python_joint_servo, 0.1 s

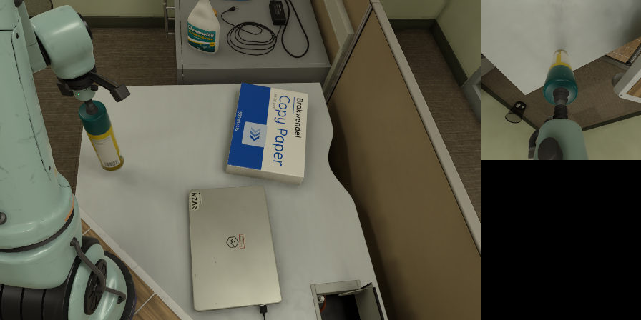R joints -34 20 27 138 -23 25 -40, 512 226 271, 0 0 -100, -85 -52 0, 0. Camera 308 -278 921, 44 27 -86, 65 -75 10
arm.servo_j([-0.601, 0.355, 0.473, 2.414, -0.396, 0.440, -0.707])
arm.gripper.move(0.000)

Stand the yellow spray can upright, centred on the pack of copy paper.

arm.servo_j([-0.578, 0.346, 0.486, 2.404, -0.381, 0.458, -0.732])
